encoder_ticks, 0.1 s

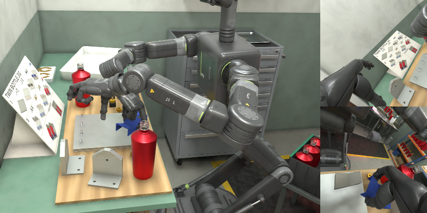R joints 88 2 -81 72 112 -83 -70, 410 119 126, 7 -2 -100, -74 66 -6, 52, tips 15 12 125, 23 79 126, 6 79 126, -10 42 56, -22 42 51. L joints 92 68 -70 100 90 -45 3, 573 281 287, 36 -22 -91, -78 46 -42, 96, tips 16 12 123, 24 -105 124, 6 -106 125, -10 -40 66, -21 -39 60. Torso joints 253. Base. Camera 545 1196 762, -19 -87 -46, -98 19 5
3052,2066,1124,2865,3324,1109,1252,52,15,12,125,23,79,126,6,79,126,-10,42,56,-22,42,51,3092,2821,1249,3189,3069,1532,2079,96,16,12,123,24,-105,124,6,-106,125,-10,-40,66,-21,-39,60,253,0,0,2048

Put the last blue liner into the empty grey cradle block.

3046,2078,1126,2896,3331,1056,1179,37,16,33,122,22,69,124,6,68,123,-11,42,56,-21,42,51,3092,2821,1249,3189,3069,1532,2080,96,16,12,123,24,-106,125,6,-107,125,-10,-40,66,-21,-39,60,253,0,0,2048
